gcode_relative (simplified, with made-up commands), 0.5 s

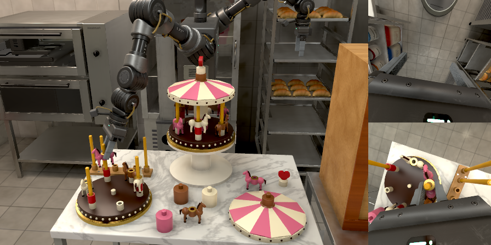R -222 -725 144, -36 -23 -91, -55 84 0, 25. L 527 -26 363, 0 0 -100, 0 100 0, 110. Base. Camera 213 -1803 755, -13 91 -40, 99 13 -2

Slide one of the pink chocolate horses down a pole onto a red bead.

T1 G91 G1 X-0.1 Y0.2 Z-34.5 A0.0 B0.0 C0.0 S22.2
